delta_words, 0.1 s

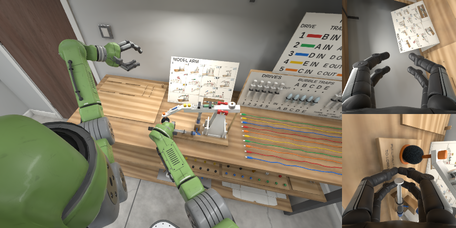R -5 707 504, 14 75 65, 15 -67 73, 0, tips 18 -8 142, 18 4 142, -18 10 145, -18 -11 145. L -161 359 669, 72 38 58, -28 92 -26, 41, tips 18 29 146, 18 -28 146, -18 -29 146, -18 29 147. Base. Head 29 49. Camera 759, 0 75 66, 100 0 0

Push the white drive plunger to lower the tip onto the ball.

R away 1 tipaway 0t500525483i500467473m500457467r500543466 L right 0 open 1i500500500m500501500r500500500 B500500500 E501500
